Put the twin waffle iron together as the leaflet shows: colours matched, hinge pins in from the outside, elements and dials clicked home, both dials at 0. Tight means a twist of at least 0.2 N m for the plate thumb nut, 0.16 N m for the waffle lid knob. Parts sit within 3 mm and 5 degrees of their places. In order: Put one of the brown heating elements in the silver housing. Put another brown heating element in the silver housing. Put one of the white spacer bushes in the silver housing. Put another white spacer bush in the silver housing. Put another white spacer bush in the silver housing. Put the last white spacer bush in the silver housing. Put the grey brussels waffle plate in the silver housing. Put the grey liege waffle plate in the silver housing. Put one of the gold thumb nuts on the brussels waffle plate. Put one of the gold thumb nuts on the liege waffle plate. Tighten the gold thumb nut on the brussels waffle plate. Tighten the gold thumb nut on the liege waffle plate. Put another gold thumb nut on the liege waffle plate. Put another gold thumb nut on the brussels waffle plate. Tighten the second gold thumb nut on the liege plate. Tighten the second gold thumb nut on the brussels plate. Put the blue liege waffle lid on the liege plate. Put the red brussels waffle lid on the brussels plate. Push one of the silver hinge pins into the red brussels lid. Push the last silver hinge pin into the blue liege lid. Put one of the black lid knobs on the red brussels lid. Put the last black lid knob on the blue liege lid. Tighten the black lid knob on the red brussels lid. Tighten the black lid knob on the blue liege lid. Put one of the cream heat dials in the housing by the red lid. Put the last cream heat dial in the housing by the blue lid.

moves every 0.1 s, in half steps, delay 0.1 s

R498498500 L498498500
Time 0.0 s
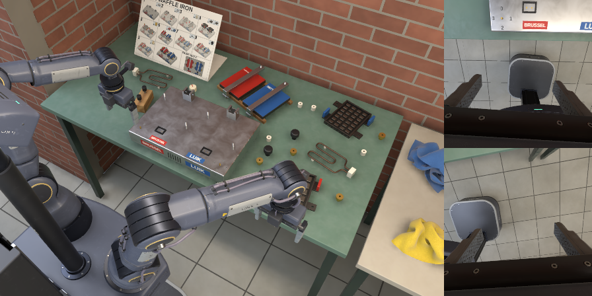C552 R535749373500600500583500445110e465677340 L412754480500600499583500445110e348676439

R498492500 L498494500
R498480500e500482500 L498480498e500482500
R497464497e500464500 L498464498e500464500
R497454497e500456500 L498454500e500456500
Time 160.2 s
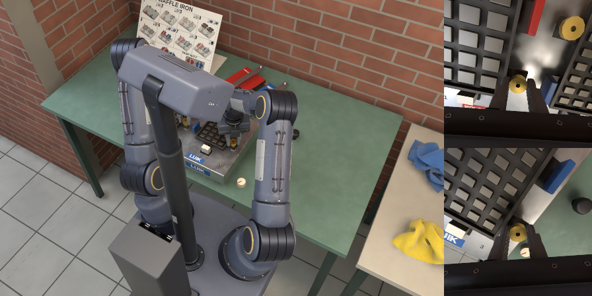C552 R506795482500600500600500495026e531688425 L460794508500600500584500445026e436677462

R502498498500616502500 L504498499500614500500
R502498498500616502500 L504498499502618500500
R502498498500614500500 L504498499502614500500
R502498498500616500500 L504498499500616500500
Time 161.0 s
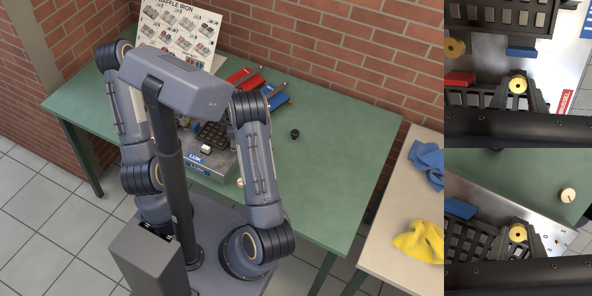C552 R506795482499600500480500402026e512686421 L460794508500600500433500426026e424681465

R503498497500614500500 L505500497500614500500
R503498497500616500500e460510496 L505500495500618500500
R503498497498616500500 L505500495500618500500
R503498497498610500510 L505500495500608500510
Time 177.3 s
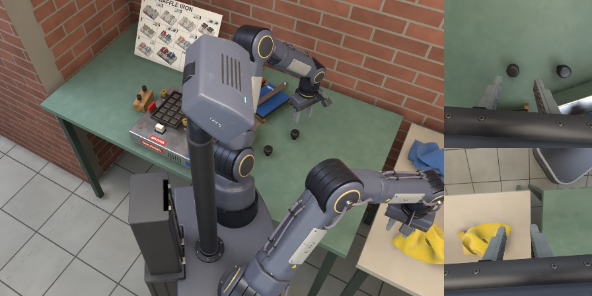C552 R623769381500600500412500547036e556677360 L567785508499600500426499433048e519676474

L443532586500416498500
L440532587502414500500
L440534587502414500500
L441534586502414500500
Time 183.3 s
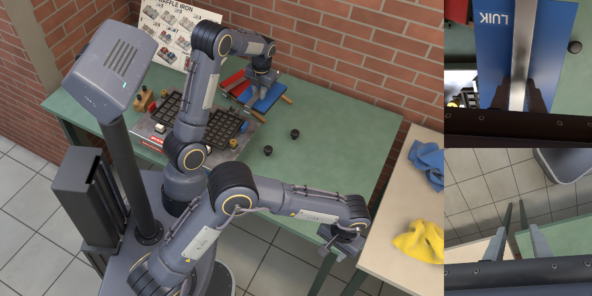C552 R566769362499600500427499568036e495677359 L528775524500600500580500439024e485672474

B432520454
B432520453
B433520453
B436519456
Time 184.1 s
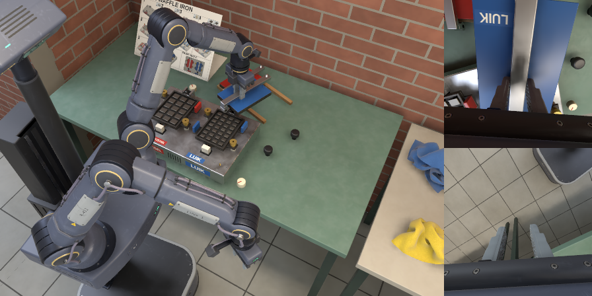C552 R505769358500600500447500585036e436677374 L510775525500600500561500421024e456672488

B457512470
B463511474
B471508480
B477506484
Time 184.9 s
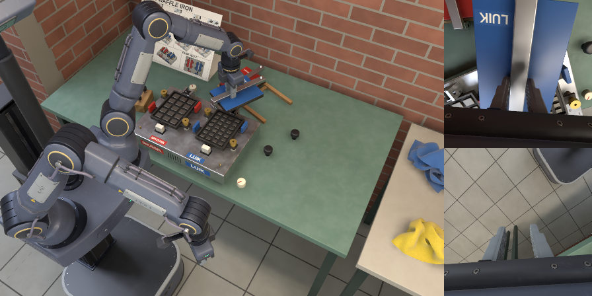C552 R482769361500600500456500590036e415677383 L504775526500600500553500415024e447672495

hold
hold
L490492500500520498500
L484492499502542498500
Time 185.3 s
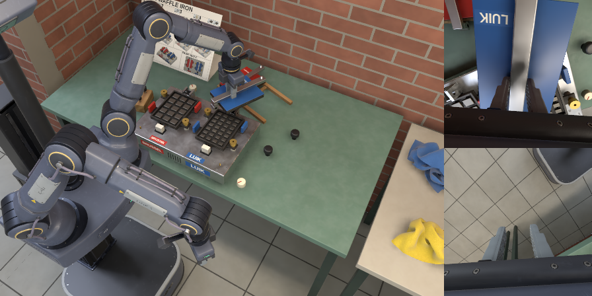C552 R482769361500600500455500590036e415677383 L504775526500600500548500412024e446671495

L480492500502552498500
L477492501502556498500
L477494501500558498500
L478494499500558500500
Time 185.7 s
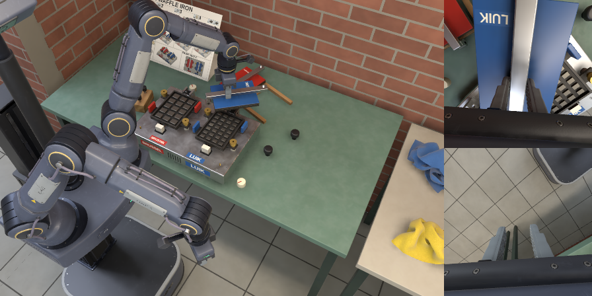C552 R482769361500600500455500590036e415677383 L499775526500600500507500400024e443670496

L478494499502558498500
L478494499502558498500
L477492501500560498500
L478492499498560498500
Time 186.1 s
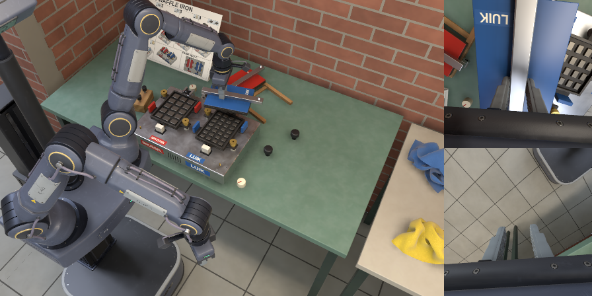C552 R482769361500600500455500590036e415677383 L495776526500600501463501407024e440669496

L478494499500560498500
L480494500500558500500
L480492500500558500500
L478492499500558498500
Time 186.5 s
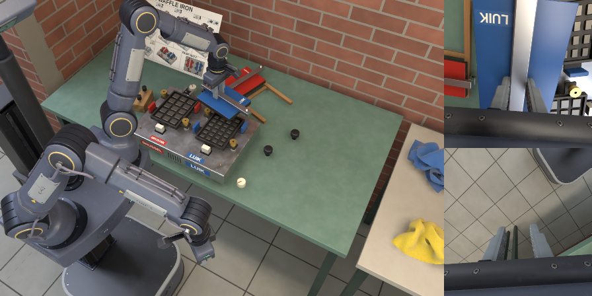C552 R482769361500600500455500590036e415677383 L491776526500600500426500433024e437668496

L476494499498558498500
L476494499498560500500
L480494500500560500500
L478494499500560500500
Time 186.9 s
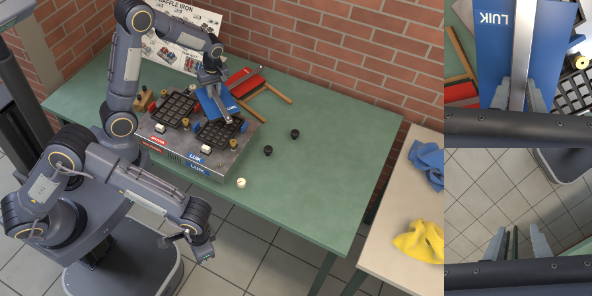C552 R482769361500600500455500590036e415677383 L487776527500600501404500473024e434667496

L478494499498560500500
L478494499498560500500
L478494499498560500500
L478492499498556500500
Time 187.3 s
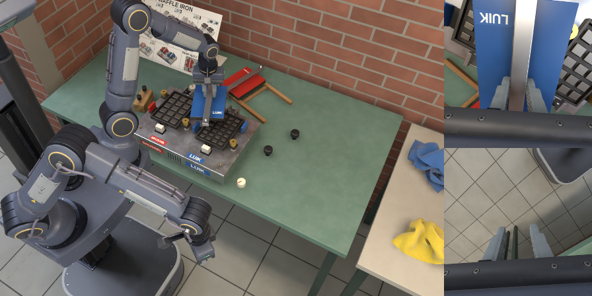C552 R482769361500600500455500590036e415677383 L483777527500600500402500518024e432666496

L478494497498552500500
L482494498498542500500
L488492497498526500500
hold
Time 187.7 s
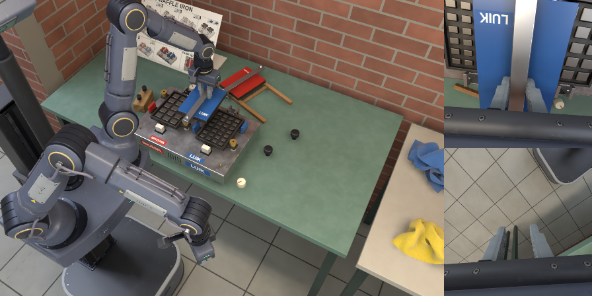C552 R482769361500600500455500590036e415677383 L479777527501600500412501548024e430666495

L498492500500500502500
L498492500500500502500
hold
L499492494
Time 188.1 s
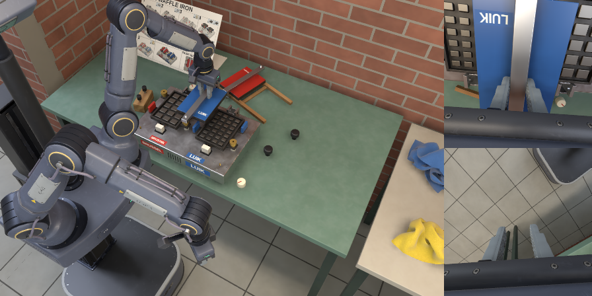C552 R482769361500600500455500590036e415677383 L480777527500600500412500548024e430666495

L515496477
L536498457498502502500
L555500436
L561502427500502500500
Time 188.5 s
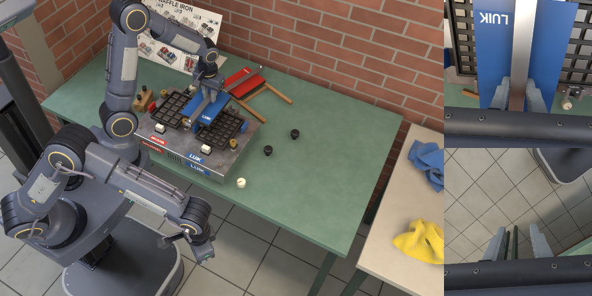C552 R482769361500600500455500590036e415677383 L487778519500600500413500549024e433667496

L553502434500502500500
L542500448
L520508474
L504516491
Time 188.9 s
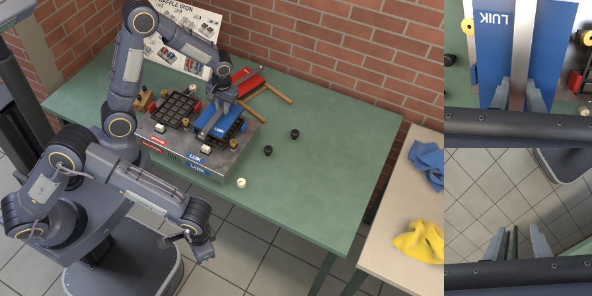C552 R482769361500600500455500590036e415677384 L497781508500600501413500549024e440669496

L496510499
hold
hold
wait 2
L498496500
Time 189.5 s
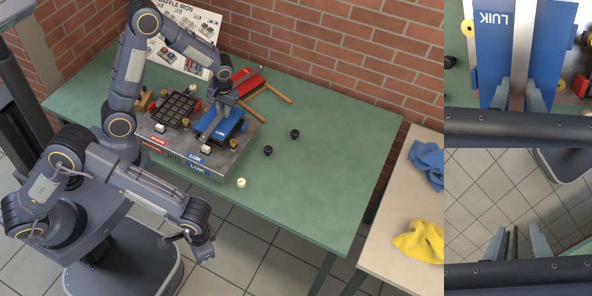C552 R482769361500600500455500590036e415677383 L497783508500600501413500549024e441670496

L498502500
L497514497
L495522497
L496524499
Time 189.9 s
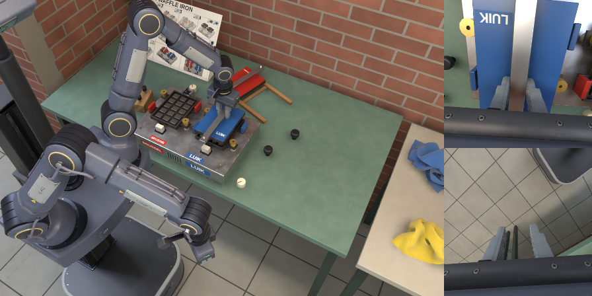C552 R482769361500600500455500590036e415677383 L497786508500600501413500550024e444671497

L498520500
L496510499
hold
hold
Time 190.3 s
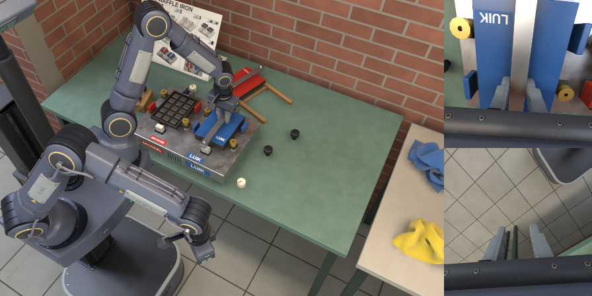C552 R482769361500600500455500590036e415677384 L497791508500600500413500549024e446672498

hold
L497500497502500500516
hold
L497500497500500500500
hold
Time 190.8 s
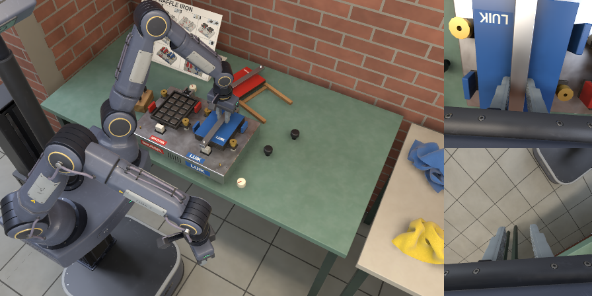C552 R482769361500600500455500590036e415677384 L497791508500600500413500549024e446672498

hold
hold
hold
hold
hold
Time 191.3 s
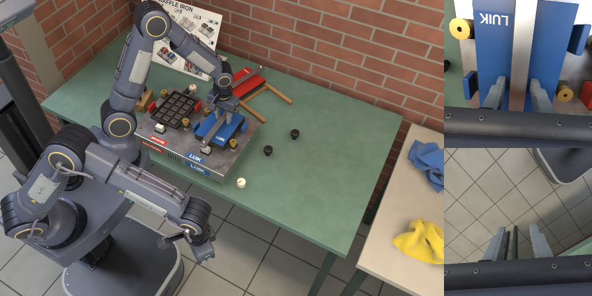C552 R482769361500600500455500590036e415677384 L497791508500600500413500549040e446672498

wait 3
L498462502
L503430503500496500500
L529440510500482498500
L559474521500462500500
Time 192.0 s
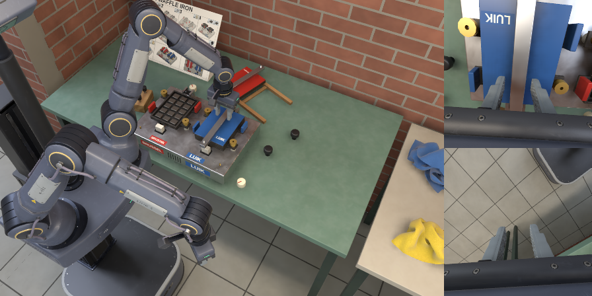C552 R482769361500600500455500590036e415677384 L498782508500600500412500547040e442670496

L587502535500442502500
L601512546500428500508
L597518553500420498500
L591522560500414498500
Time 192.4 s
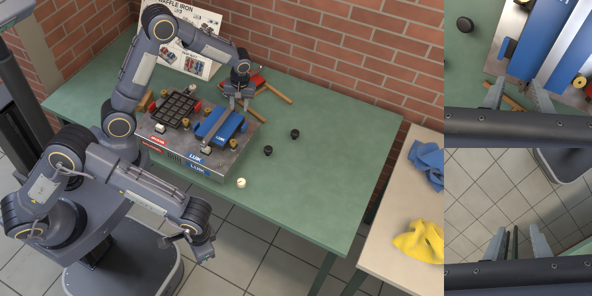C552 R482769361500600500455500590036e415677384 L517782517499600500400499504040e458680498

L578526566500412498500
L563526569500412498500
L546524573500412498500
L531524576500412498500
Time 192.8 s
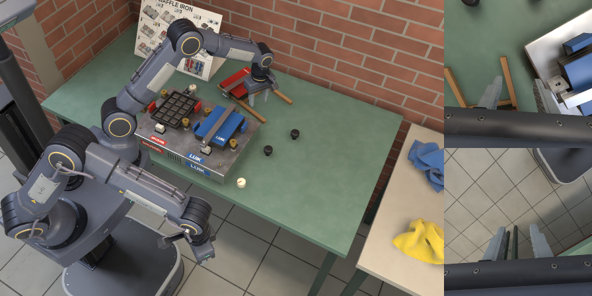C552 R482769361500600500455500590036e415677384 L533788531499600500419499441048e472695501

L513526581500412498500
L497526583500412500500
L481526588502410500500
L467524589502414498500
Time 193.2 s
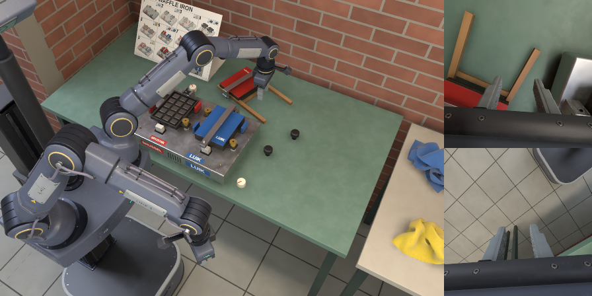C552 R482769361500600500455500590036e415677383 L536794549499600499472499404048e477707507

L449524593500412498500
L437524593500416498500
L428524589500422498500
L426520580502430498500
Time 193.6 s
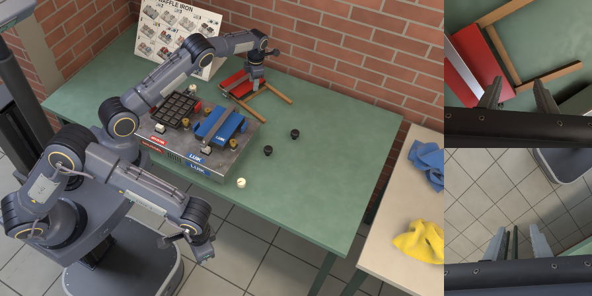C552 R482769361500600500455500590036e415677383 L525800569500600500535500406048e474714516

L433514565502444500500
L452508543500462500500
L475504521500482500500
L490500508
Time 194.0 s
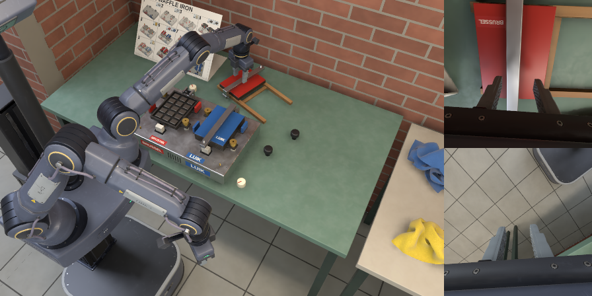C552 R482769361500600500455500590036e415677383 L513803581500600500567500426048e471716521

hold
hold
L497516497
L497536495
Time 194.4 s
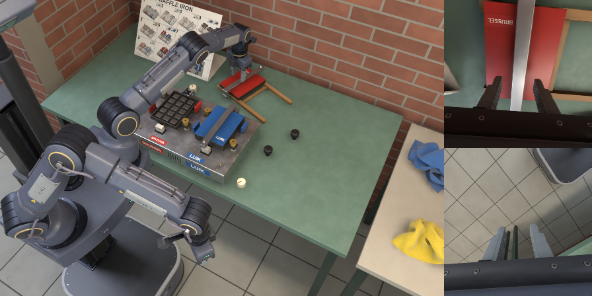C552 R482769361500600500455500590036e415677383 L512804582500600500567500426048e471717521

L499544496
L498538498500500498500
L498520500
hold
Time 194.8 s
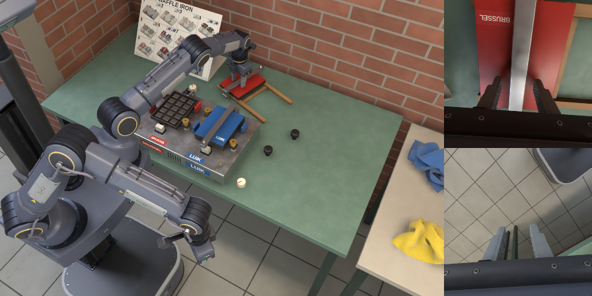C552 R482769361500600500455500590036e415677383 L512813581500600500567500426048e472721522

hold
hold
L498498500500500500460
L498498500500500500460
L498498500500500500460
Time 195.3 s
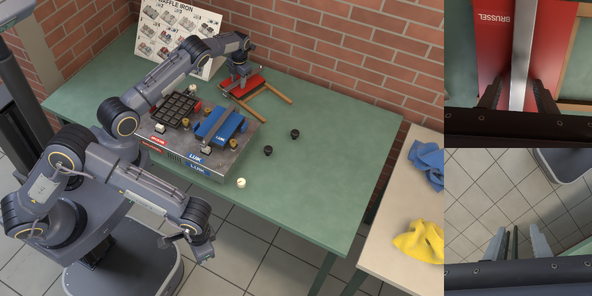C552 R482769361500600500455500590036e415677383 L512813581500600500567500426040e472721522

L496498499502500500461
hold
hold
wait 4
L496472499
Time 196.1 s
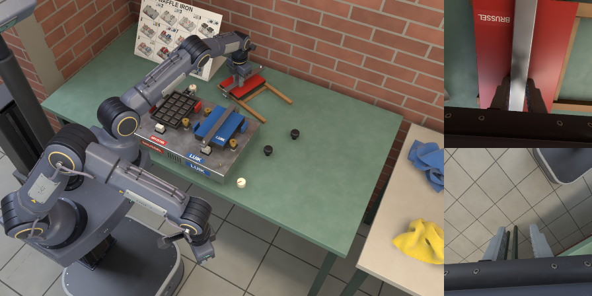C552 R482769361500600500455500590036e415677383 L512813581500600500567500426024e472721522

L496442499
L502406502
L500384498
L497384483501504496500
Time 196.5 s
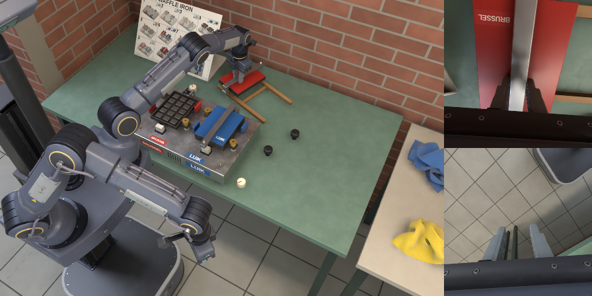C552 R482769361500600500455500590036e415677383 L512801581499600500567501426024e470712520

L495396464501506496500
L496414442500510498500
L496428423502512498500
L494446413502514498500
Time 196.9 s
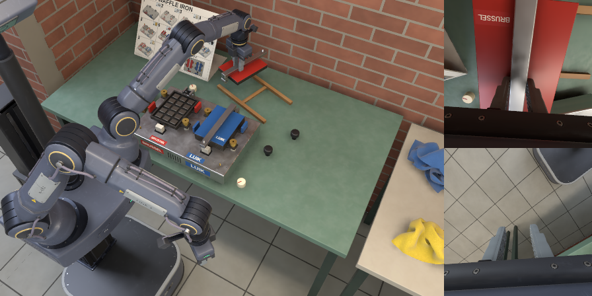C552 R482769361500600500455500590036e415677383 L512782572500600500563500422024e466695511

L492454404500516498500
L490462402500516500500
L493468400500516498500
L495470401500516498500
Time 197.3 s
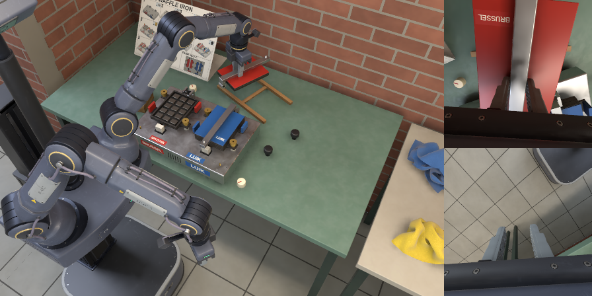C552 R482769361500600500455500590036e415677383 L511774552499600500554501416024e459681500

L493470398500518498500
L493470400500516498500
L493472398498516498500
L493472400498516498500
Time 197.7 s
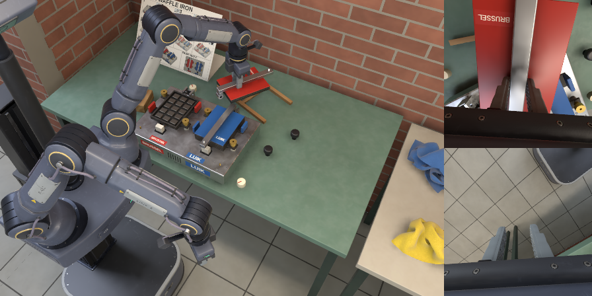C552 R482769361500600500455500590036e415677383 L510770530500600501543501410024e450672493

L493472398500516498500
L493472400500516498500
L495472401500516498500
L493472400498516498500
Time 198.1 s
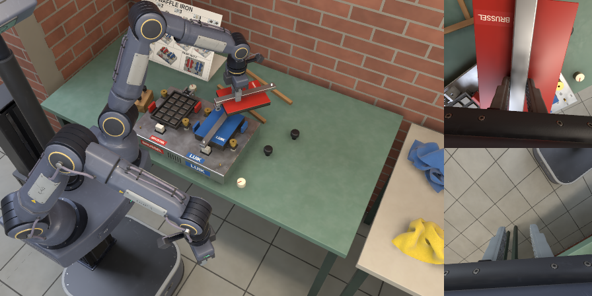C552 R482769361500600500455500590036e415677383 L509765509500600500532500405024e442668490

L493472400498516500500
L492476421500514500500
L494480441500510498500
L496484469
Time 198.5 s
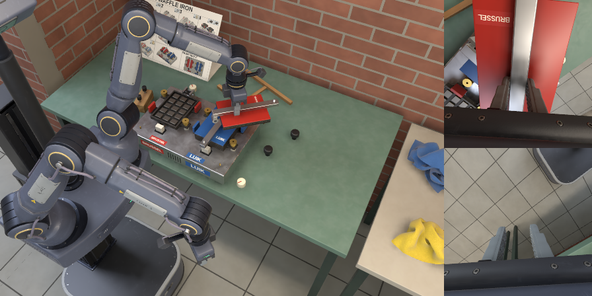C552 R482769361500600500455500590036e415677384 L508762490499600500521501402024e438666489

L498488489500502498500
L498492500
hold
L498492500501500496500
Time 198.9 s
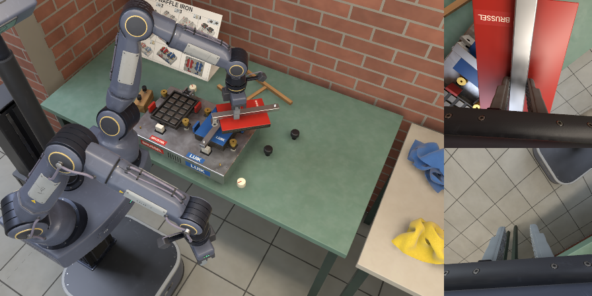C552 R482769361500600500455500590036e415677384 L508761487499600500519500402024e438666489

B499499507
B497498519
B495496532
B494495545
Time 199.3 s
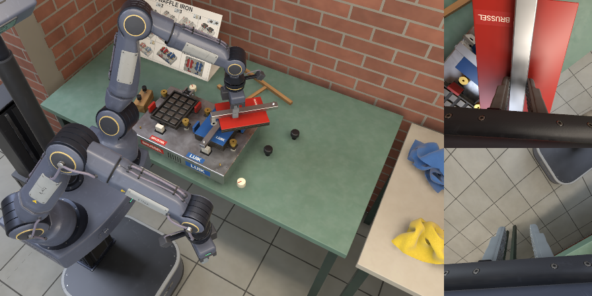C552 R484769365500600500452499588036e416677385 L505761492500600501523501403024e433666492

B492494556
B491493564
B490492571
B490491575
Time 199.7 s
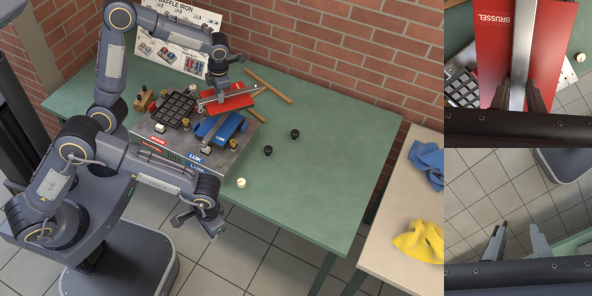C552 R489769384500600500438500578036e419677393 L488761513499600500540501408024e416666501

B490491575
B490491575
L497490497501500496500 B490492570
B491492566
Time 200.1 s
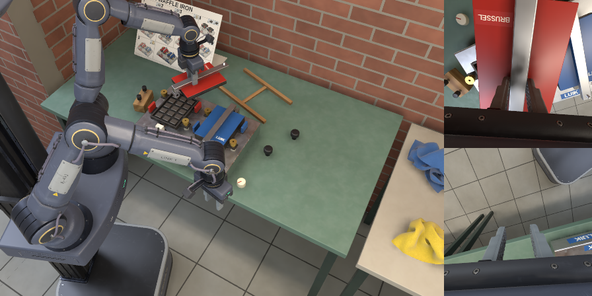C552 R491769409500600500422500563036e421677402 L461761534500600500559500419024e394666507

B492494556
L501492496 B494495544
B495497531
B497498519
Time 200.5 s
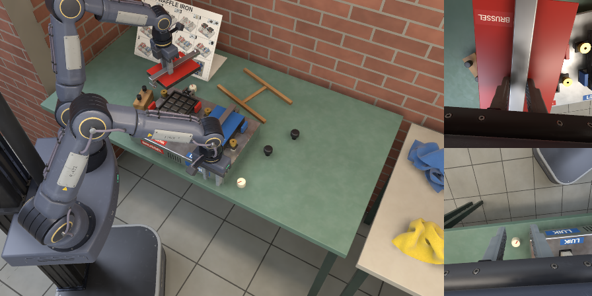C552 R489769427500600500413500550036e421677408 L440761546500600500571500429024e380666508

B499500509
B501501511
B501504522
B502506535
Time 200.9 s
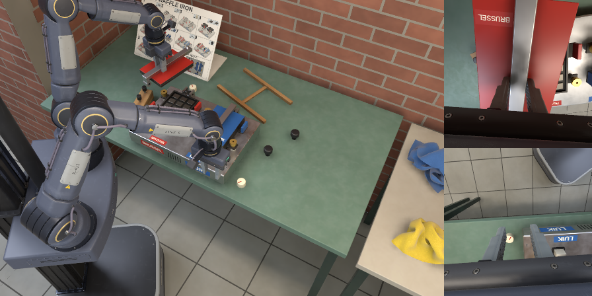C552 R489769432499600500411500546036e421677412 L435761549500600500574500432024e376666510

B502508547
B503510558
B503512566
B503513571
